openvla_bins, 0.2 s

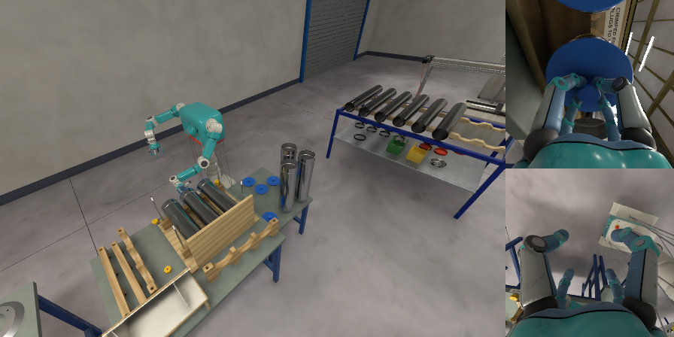R -893 -136 1978, 5 77 64, 97 -19 16, 79, tips 0 -46 123, 47 0 123, 0 46 123, -47 0 123. L -528 204 1687, 67 46 -59, 51 -86 -10, 19, tips 0 14 123, 15 0 122, 0 -18 123, -17 0 122. Base. Camera 1464, -4 -77 -64

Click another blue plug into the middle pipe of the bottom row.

128 128 128 128 128 128 161 128 128 128 128 128 128 128 128 128 128 128 128 128 128 128 128 128 128 8 128 128 128 128 128 128 131 128 129 128 128 128 128 128 128
